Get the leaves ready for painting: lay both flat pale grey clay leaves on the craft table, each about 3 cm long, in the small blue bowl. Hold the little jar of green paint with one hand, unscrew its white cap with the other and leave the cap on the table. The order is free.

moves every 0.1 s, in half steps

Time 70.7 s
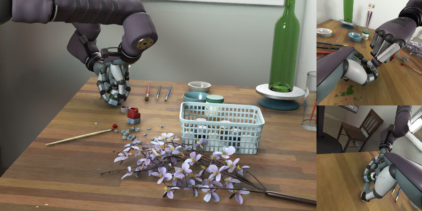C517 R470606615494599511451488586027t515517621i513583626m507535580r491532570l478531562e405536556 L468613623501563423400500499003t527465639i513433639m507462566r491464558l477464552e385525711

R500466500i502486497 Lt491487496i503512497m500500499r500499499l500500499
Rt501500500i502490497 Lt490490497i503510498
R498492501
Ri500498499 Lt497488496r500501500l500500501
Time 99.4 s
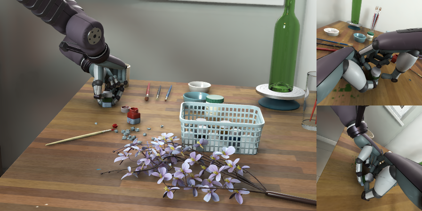C517 R466610621503600507551492586019t515518622i515568624m507535580r491532570l478532563e392504547 L468613623510563423401500487014t516487639i516452641m507462566r491464558l477464552e384528715

R496498500500538500500i500497499
R499498498500540500500
R503496496499544498500i499499499
R504496495499544498500e489442645
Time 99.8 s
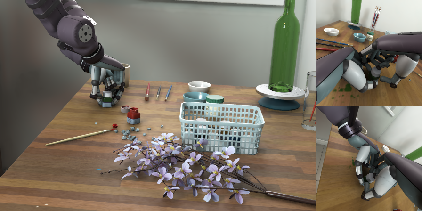C517 R465611622504600507568492573017t515518622i515564623m507535580r491532570l478532563e391489569 L468613623510563423401500487015t516487639i516452641m507462566r491464558l477464552e384528715

R503494494497542499500
R503494494497530499500e492480576
hold
Ri499501501
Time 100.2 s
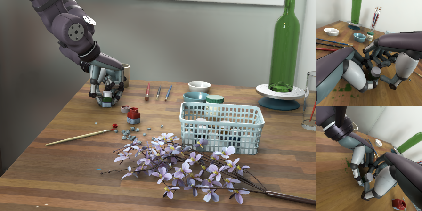C517 R466610621507600506580491560017t515518622i515565622m507535580r491532570l478532563e389484583 L468613622510563423401500487015t516487639i516452641m507462566r491464558l477464552e384528715

Lt504467492i506531481
hold
Ri500500499
Ri500500499
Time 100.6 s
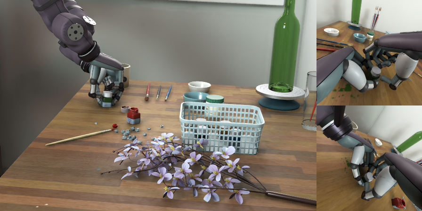C517 R466610621506600505580492559017t515518622i515566623m507535580r491532570l478532563e389484584 L468613622510563423401500487015t517487639i515452641m507462566r491464558l477464552e384528715

Rt500502500i500498500
R498500501500502500500i500498500m500500499
R501500502500506500500t500505499i501495499m500500496r500501497l500501497
Rt500505499i501495498r500500496l500500497
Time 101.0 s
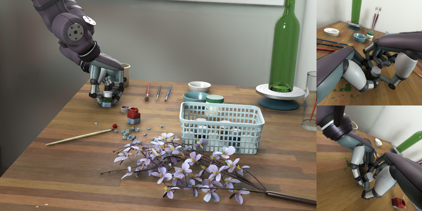C517 R466610621506600505581492558014t515520621i516564622m507535579r491532569l478532562e389484585 L468613622510563423401500487015t517487639i515452641m507462566r491464558l477464552e384528715

Ri501495498m500500496r500500496l500500497
Rm500500496r500501496l500501497
Rt501504499i501495498m500500496r500501496l500501497
R497498499500492500500m500500496l500501497
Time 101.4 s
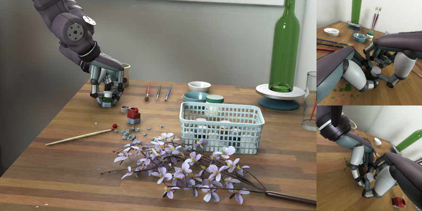C517 R466610621506600505582492557010t516523621i516562622m507535573r491533564l478533558e389484586 L468613622510563423401500487015t517487639i515452641m507462566r491464558l477464552e384528715

R497500499500478500500t501505499i501494498m500500496r500501497l500501497
R497500499500466500500m500500496r500501497l500501497
R498500501500458500500m500501496r500501497l500501497 Lt502467492i506530482
R496500502500456500500m500501497r500501497
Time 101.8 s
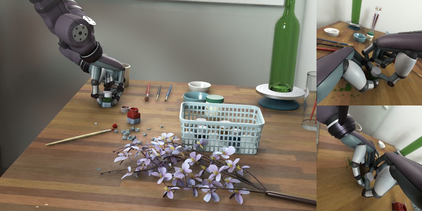C517 R466610621505600505573493568010t517524621i516561622m507536568r491534560l478534554e391487575 L468613623510563423401500487015t517487639i515452641m507462566r491464558l477464552e384529715

R496500502500456500500t499505499m500501498r500502498l499501498
R498498501502454499500
R502496499502450499500e508628354
R501496497502448499500
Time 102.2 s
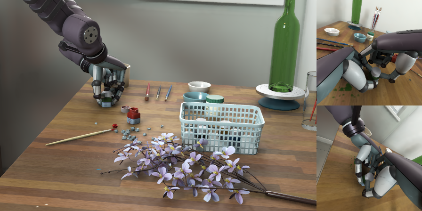C517 R466611621504600506553493584010t515524621i516561621m507537566r491536558l477535552e392501551 L468613623510563423401500487015t516487639i515452641m507462566r491464558l477464552e384529716

R501496497502448499500
R498496501502442499500
R498498501500422500500
R498498501501408502500
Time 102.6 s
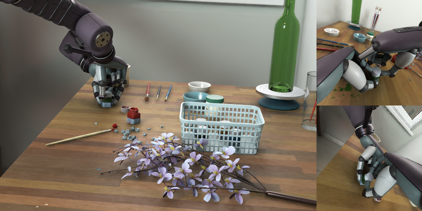C517 R466610621502600507523493597010t516523621i516561622m507537566r491536558l477535552e394520540 L468613623510563423401500487015t517487639i515452641m507463566r491464558l477464552e384528715

R498498501503424501500
R496498500
hold
hold
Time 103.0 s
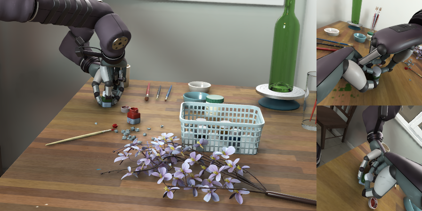C517 R466610621500600509491491599010t516523621i516561622m507537566r491536558l477535552e398533541 L468613622510563423401500487015t517487639i515452641m507463566r491464558l477464552e384529716

hold
Ri501495499m500501499l500501500
Rt500502499i500498499 Li506529483
R496500502t500499500i500501500m500499500l500499500
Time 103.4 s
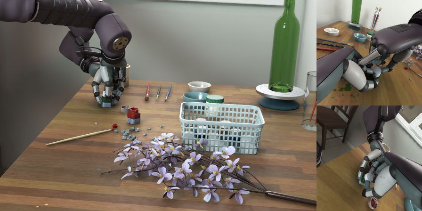C517 R466610621499600509491491599011t516523621i516561622m507537566r491536558l477536552e398533541 L468613622511563423401500487015t517487639i515452641m507463566r491464558l477464552e384529716

Rt500497500i500502500m500499501l500499500
Ri500502500
hold
Ri500502500
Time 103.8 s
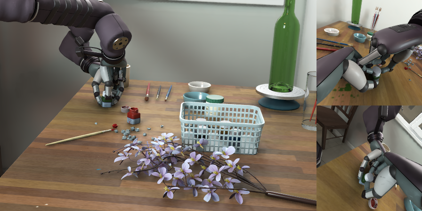C517 R466610621499600509491491599014t516520621i516562621m507536566r491536558l477535552e398533541 L468613622511563423401500487015t517487639i515452641m507463565r491464558l477464552e384529716

R496500502498524501500
R496498502497564499500
R496496502497584499500i500502501 Lt500467492i506529484
R498496501499582498500
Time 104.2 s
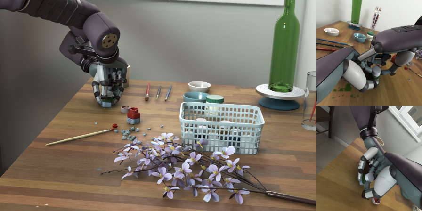C517 R466610621501600507521493597015t516520621i516564621m507536566r491536558l477535552e395524540 L468613623510563423401500487015t517487639i515452641m507462566r491464558l477464552e384529716

R498498501502568499500i499502501 Lt500466491
R498498501502558499500
R497498499500554500500t500499500i500499500m500500501r500499501l500500501
R496498500500552500500i500499500m500499504r500498504l501499503 L498500501
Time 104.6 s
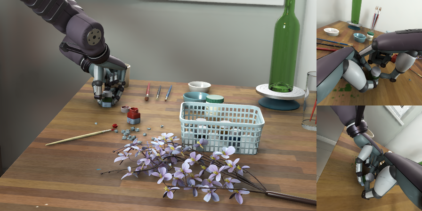C517 R466611621503600507552493585015t516520621i516564622m507536567r491536558l477535552e392505548 L468613622510563423401500487014t516487639i515452641m507463566r491464558l477464552e384528715

R499496498500550500500i500499500
R501496497499548498500
R504496495499548498500e489428654
R504496495499548498500
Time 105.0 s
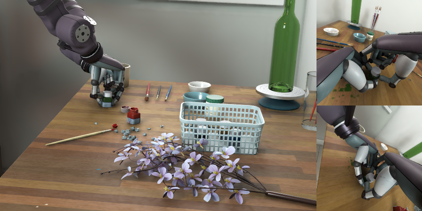C517 R465611622505600506572492569014t515520621i516563622m507535570r491534562l478534555e391488571 L468613622510563423401500487014t516486639i515452642m507463566r491464558l477464552e384528715

R504496495499546498500t500505501i499501501m500500510r500498509l500498508e489466618
R504496495497532499500
Rr500499507
R499500498t500498500i500499500
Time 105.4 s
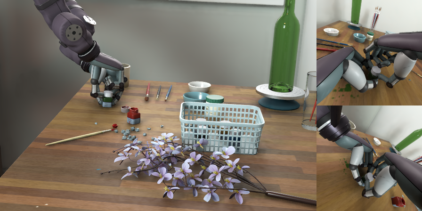C517 R466610621507600505583492556011t516523622i515564623m507535580r491532570l478532563e390484585 L468613622510563423401500487014t516486639i515451642m507463566r491464558l477464552e384528715

R497500499498502501500t500500499i501496499m500500499r500500499l500500499 Li506531482
Rt500503498i501494497m500500496r500500496l500500497
R498500501500496500500t500505498i501494497
R496500502500482500500m500500496r500500496l500501497
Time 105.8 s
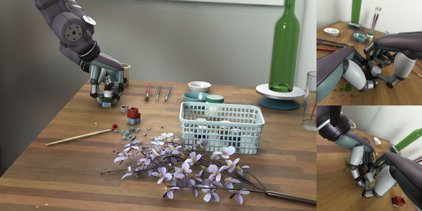C517 R466610621506600505583492555010t516523621i516561622m507535577r491532567l478532560e390484586 L468613622510563423401500487014t516486639i515451642m507463566r491464558l477464552e384528715

R496500502500468500500t500505499i501494498m500500496r500501496l500501497
R497500499500456500500m500500496l500501497
R496500500500452500500m500500496r500501497l500501497
R498500501500448500500m500500496r500501497l500501497
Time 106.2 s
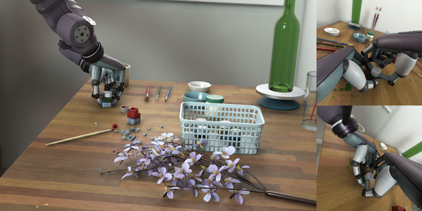C517 R466610621505600506568493573010t516524621i516561622m507536571r491533563l478533556e391488571 L468613623510563423401500487014t515486639i515451642m507463566r491464558l477464552e384529716

R498500501500446500500m500500496r500501497l500501497e510608342
R499498498500442500500e511624355 Le500506500
R501496497502438499500i501495499m500501497r500501497l500501498e511626386
R499496498502434499500
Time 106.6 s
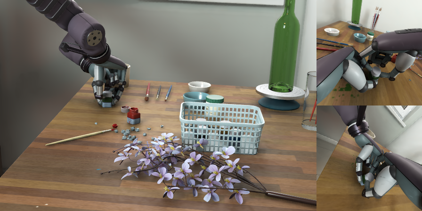C517 R466610621503600506541493591010t516523621i516561622m507536567r491535559l478534553e393505549 L468613623510563423401500487014t515486639i515451642m507463566r491464558l477464552e383529716

R500496500503416501500
R498496501503402501500t500504499i501496499m500501499r500501499l500501499
R497498499503418501500t500502499i500498499r500501500l499500500
R496498500503448501500t500499500i500501500m500500501r500500501l500500501
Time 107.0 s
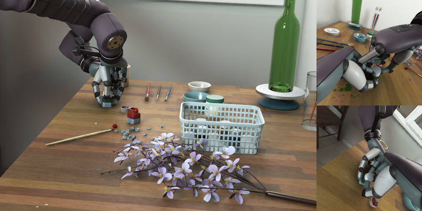C517 R466610621500600508497492600011t517523621i516561622m507537566r491536558l477535552e397525542 L468613623510563423401500487014t516486639i515451642m507463566r491464558l477464552e383530716

R494500501t499497500i500503500m500499501r500499501l500499501
hold
hold
R496500505498504501500
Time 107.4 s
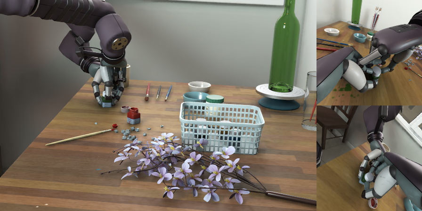C517 R466610621499600509491491599015t516520621i516563622m507536567r491535559l477534553e398529543 L468613623511563423401500487014t515486639i515451642m507463566r491464558l477464552e383530717

R496498505498536501500
R496496505498572501500
R496496502497588499500
R496496502499584498500
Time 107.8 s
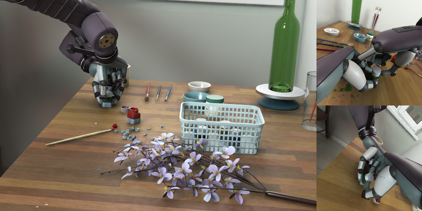C517 R466610621501600507525493596015t516520621i516564622m507536567r491535559l477534553e395518542 L468613623510563423401500487014t515486639i515451642m507462566r491464558l477464552e383530716

R498498501499572498500i500501500
R497498499502566499500 Lt503468492i505530483
R497498499502562499500m500499504r500499503l500499502
R499496498502558499500m500499505r500498505l500499504
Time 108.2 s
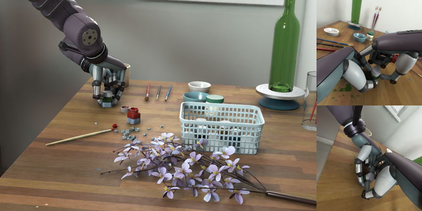C517 R465611622504600507558493581014t515520621i516564622m507536569r491534560l477534554e392498555 L468613623510563423401500487014t516486639i515451642m507463566r491464558l477464552e384529716

R501496497499556498500t500499500i499500500r500499504
R504496495499556498500e489430657
R504494495499554498500t501505500i499501501m500500508r500499507l500498506
R506494495496540497500
